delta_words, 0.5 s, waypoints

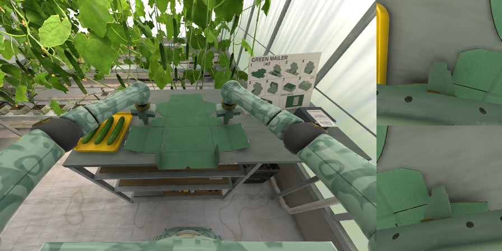R 204 499 466, 13 99 7, 99 -13 1, 0. L -227 499 464, -14 99 9, 99 14 1, 0. Base. Head 0 49. Camera 513, 0 75 66, 100 0 0

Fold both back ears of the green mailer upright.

R left 14 down 1 away 8 tipright 1 L right 22 down 1 tipaway 0 open 1 B500500500
